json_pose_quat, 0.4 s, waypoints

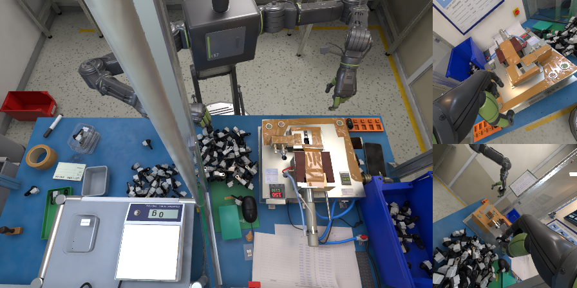R 430 -154 241, 26 39 -88, 10 90 43, 0, tips 16 39 124, 16 56 126, 6 45 64, -10 42 57, -22 42 52. L 428 328 214, -6 -9 -99, -97 24 4, 40, tips 15 -9 116, 15 -85 118, 6 -43 74, -10 -40 66, -21 -39 60. Base. Camera 863 -198 1014, -41 7 -91, 23 97 -3
{"right": {"position": [0.430, -0.154, 0.241], "rotation": [0.116, 0.079, 0.967, 0.213], "gripper": 0.000, "thumb": [0.016, 0.039, 0.124], "index": [0.016, 0.056, 0.126], "middle": [0.006, 0.045, 0.064], "ring": [-0.010, 0.042, 0.057], "little": [-0.022, 0.042, 0.052]}, "left": {"position": [0.428, 0.328, 0.214], "rotation": [0.052, 0.615, -0.786, 0.016], "gripper": 0.040, "thumb": [0.015, -0.009, 0.116], "index": [0.015, -0.085, 0.118], "middle": [0.006, -0.043, 0.074], "ring": [-0.010, -0.040, 0.066], "little": [-0.021, -0.039, 0.060]}, "base": [0.000, 0.000, 0.000]}

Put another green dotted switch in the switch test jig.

{"right": {"position": [0.429, 0.005, 0.277], "rotation": [0.098, 0.166, 0.931, 0.310], "thumb": [0.017, 0.047, 0.121], "index": [0.018, 0.047, 0.123], "middle": [0.006, 0.044, 0.064], "ring": [-0.011, 0.042, 0.057], "little": [-0.021, 0.041, 0.052]}, "left": {"position": [0.441, 0.216, 0.265], "rotation": [0.192, 0.627, -0.730, 0.194], "gripper": 0.041, "thumb": [0.014, -0.009, 0.117], "middle": [0.006, -0.044, 0.074], "ring": [-0.010, -0.041, 0.065]}}
